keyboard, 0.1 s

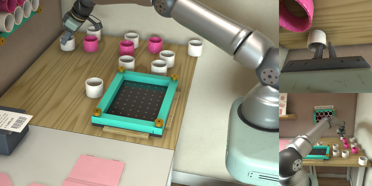R -278 701 1422, -48 87 12, -23 0 -97, 16. Camera 747, 1 55 83, 100 -3 0

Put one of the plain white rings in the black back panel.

> f1
